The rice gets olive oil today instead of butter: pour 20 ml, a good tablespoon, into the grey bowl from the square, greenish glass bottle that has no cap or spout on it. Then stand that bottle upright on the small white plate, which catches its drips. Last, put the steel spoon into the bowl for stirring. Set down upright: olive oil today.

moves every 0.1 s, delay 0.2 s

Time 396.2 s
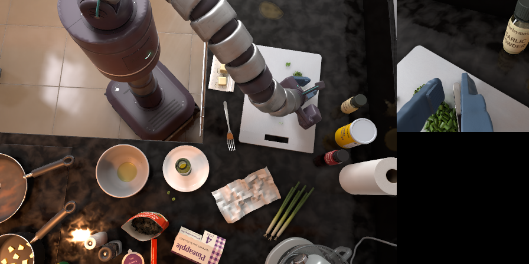C579 R609778344560570539555500416032e526679334

R498504500
R498503500
R499503500
R500503500
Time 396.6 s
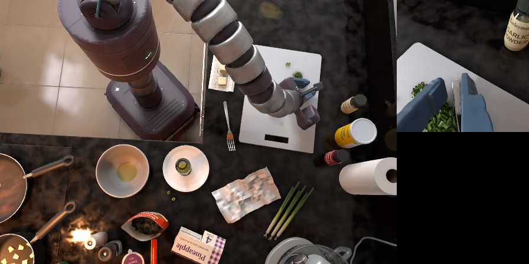C579 R608781344560570539555500416027e526682334

R499502500
R499501500
R499501500
R499502500
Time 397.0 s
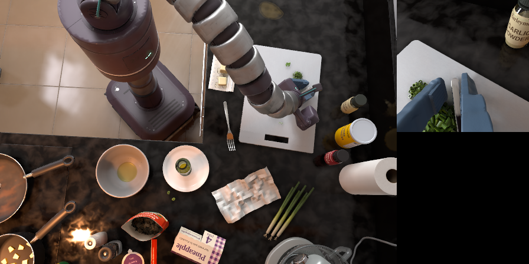C579 R608783344560570539555500416027e526684335

R499498500
hold
hold
hold
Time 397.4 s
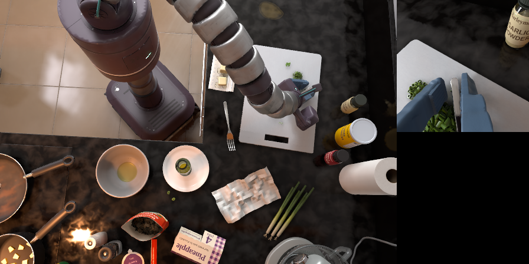C579 R609783344560570539555500416027e527684335

hold
hold
R498498501500500500495
R497498502
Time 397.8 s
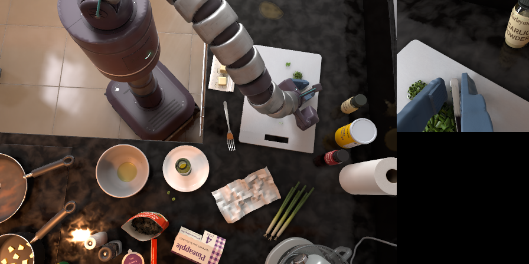C579 R609783344560570539554500416027e527684335

R497498503500500500474
hold
R498498502
hold
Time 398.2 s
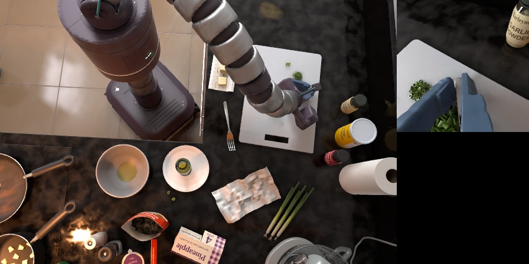C579 R608783344560570539554500416012e526684335

R498497500
R497489499
R496480498
R495471498
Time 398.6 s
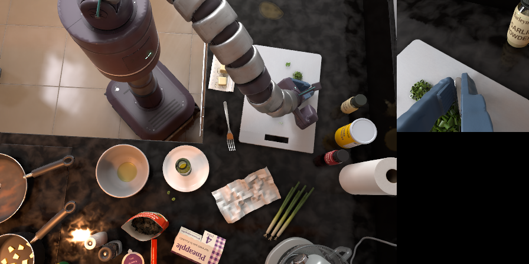C579 R608783345560570539554500416011e526683335

R494468497
R495469496
R495478498
R497488499
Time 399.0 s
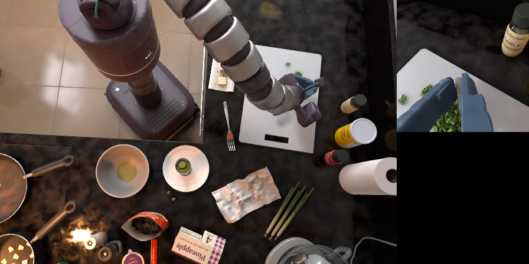C579 R606771344560570538554499416011e522673332

hold
hold
hold
R493490495500502499500
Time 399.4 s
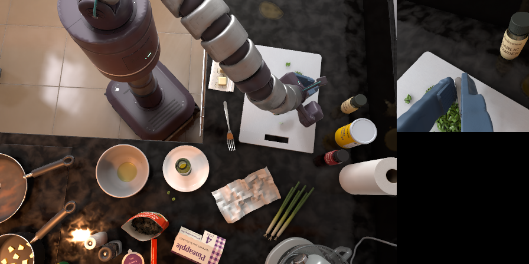C579 R606767343560570539555500416011e521669331

R487482488500504499500
R478472481501505499500
R473465473500507498500
R468460469500508498500
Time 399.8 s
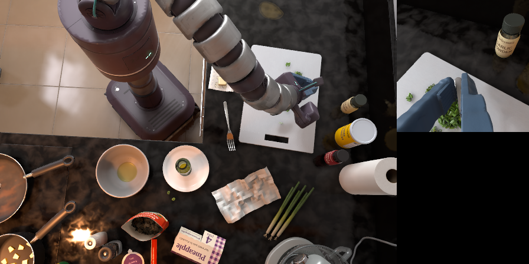C579 R602763340563569536550499414011e517665329

R466457466501508498500
R465456465501508498500
R464457465501509498500
R465457466501509498500
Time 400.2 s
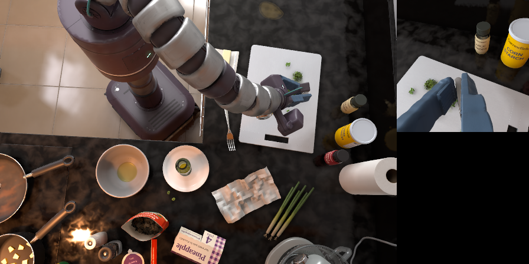C579 R589746327570566526538496408011e497652319

R465458465500509498500
R463459465501509498500
R463459465501509497500
R461462464501509497500
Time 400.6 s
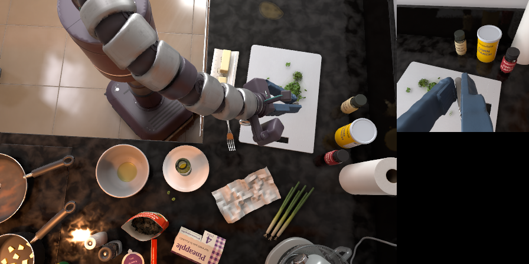C579 R575728312576563515523495403011e474639313

R459464464500510497500
R458467464500510498500
R457468463500510498500
R455471463500511497500
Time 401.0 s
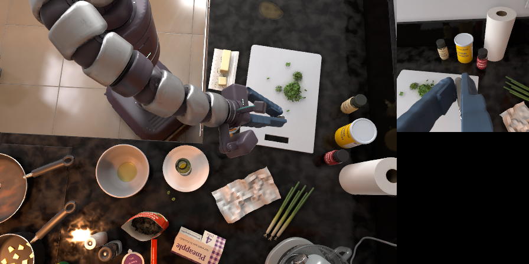C579 R558712297581559503508494400011e453630313

R453475464500511497500
R451477464500511497500
R450480463500511497500
R448485463500512497500
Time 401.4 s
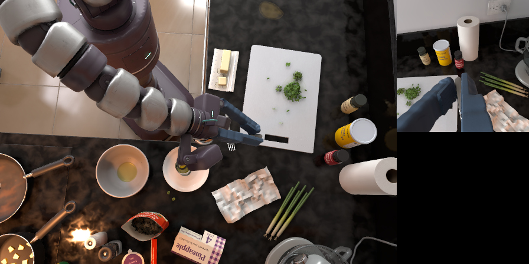C579 R539700281583554489491494401011e433624315

R447489464500512497500
R446493464500512497500
R444498465500512498500
R444506468500512498500
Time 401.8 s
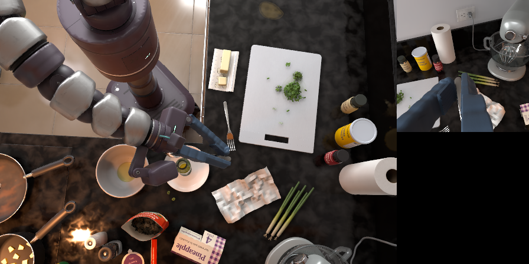C579 R517694266583549475474495404011e415624319

R445513470500512497500
R448523475501511497500e469523502
R450532480501511498500e473523500
R456540487500510499500e474530500
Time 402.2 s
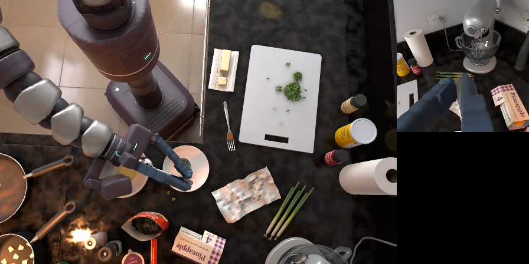C579 R494698252581544461458497409011e399631321

R463547493501507500500e478536498
R468551497501506500500
R470554499501506501500e482539497
R473552500501505500500e488530491
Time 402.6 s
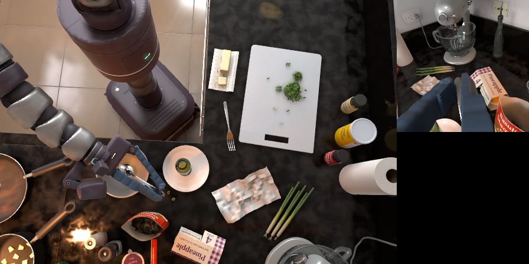C579 R476717246576541450446499416011e386648322

R474556501502504500500e491530486
R480557502501502501500e495530485
R486555504e500531481
R491547505500501502500e502526483
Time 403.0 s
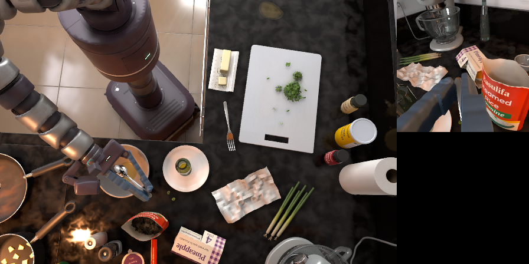C579 R465742245573540445440501420011e379666320

R495537505e504522484
R497524505e504515486
R498515503e503508490
R499507502
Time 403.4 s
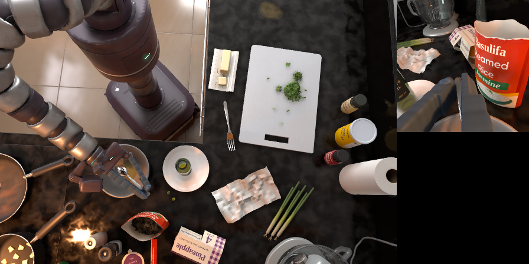C579 R461761247573540444439500421011e379679313

hold
hold
hold
hold
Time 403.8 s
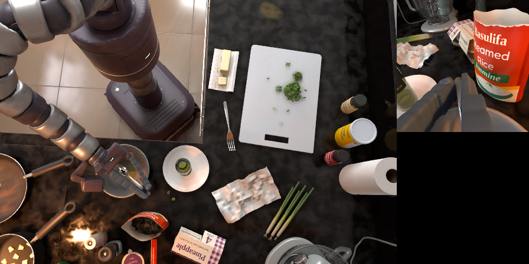C579 R461764247572541444439500421011e380681310

R501499502
hold
R501498502
hold
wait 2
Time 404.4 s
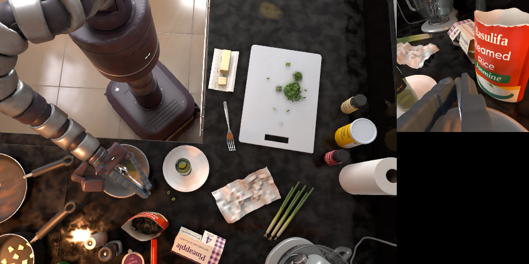C579 R461764247572541444439500421011e380681310

R500499502500500500510
R500498501500500500507
R500498501
hold
R499498501500500500512
